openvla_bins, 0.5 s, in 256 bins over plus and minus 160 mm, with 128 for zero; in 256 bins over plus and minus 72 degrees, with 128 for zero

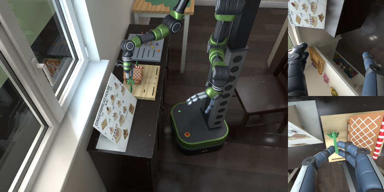R -98 -133 1673, 7 57 82, 14 -82 55, 2, tips 0 -9 145, 12 10 146, -12 10 146. L 302 58 1338, -61 65 45, 77 38 51, 126, tips 0 75 145, 12 -74 147, -12 -74 147. Base. Camera 2161, -5 -65 -76

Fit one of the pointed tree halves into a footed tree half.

128 129 130 128 128 128 0 128 128 128 128 128 128 128 128 128 128 128 128 128 128 128 255 128 128 128 128 128 128 128 128 128 128 128 128
